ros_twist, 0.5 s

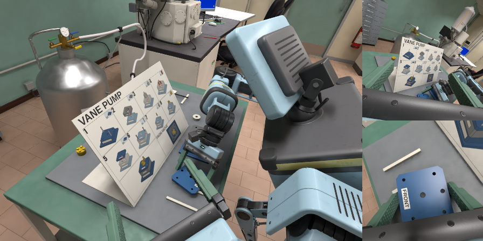R 393 148 34, 15 55 -82, 95 -30 -2, 98. L 389 416 331, 71 -68 -16, -62 -72 32, 110. Base. Camera 312 562 588, 25 -74 -62, -92 -38 9

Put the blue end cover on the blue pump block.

right_twist: {linear: {x: 0.002, y: -0.011, z: 0.057}, angular: {x: -0.01, y: 0.00, z: 0.05}}
right_gripper: {position: 0.086}
left_twist: {linear: {x: 0.000, y: 0.000, z: 0.000}, angular: {x: 0.00, y: 0.00, z: 0.00}}
left_gripper: {position: 0.110}
cmd_vel: {linear: {x: 0.000, y: 0.000}, angular: {z: 0.000}}
